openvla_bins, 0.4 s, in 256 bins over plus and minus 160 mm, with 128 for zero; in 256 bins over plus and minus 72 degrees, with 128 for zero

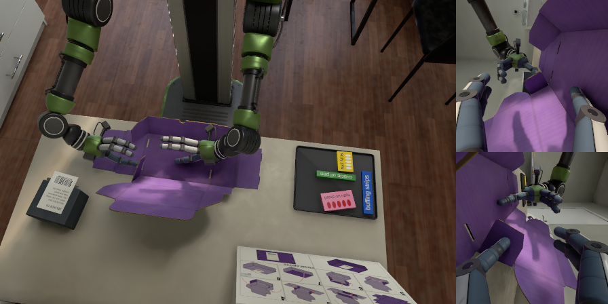R -284 15 1000, 96 27 -3, 10 -45 -89, 70, tips 0 -44 145, 12 43 147, -12 43 147. L -169 2 1026, -99 3 14, 14 39 91, 126, tips 0 72 147, 12 -74 147, -12 -74 147. Base. Camera 1034, 2 -39 -92

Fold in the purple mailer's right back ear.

94 116 134 134 116 127 140 128 128 128 128 128 128 128 128 128 128 128 128 128 128 128 255 128 128 128 128 128 128 128 128 128 128 128 128
